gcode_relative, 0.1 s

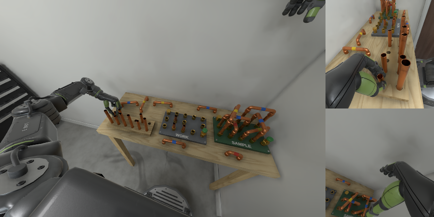R 551 -180 522, 0 0 -100, 100 -4 0, 96, tips 15 -12 123, 21 106 124, 4 106 125, -13 107 122, -28 104 102. L 417 450 39, -40 -30 -87, -57 82 -3, 7, tips 15 -35 124, 23 -56 125, 5 -58 125, -10 -42 56, -22 -41 51. Base. Camera 99 28 560, 64 22 -74, 32 -95 0

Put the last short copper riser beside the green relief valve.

T2 G91 G1 X0.0 Y0.0 Z15.0 A0.0 B0.0 C0.0 S0.0
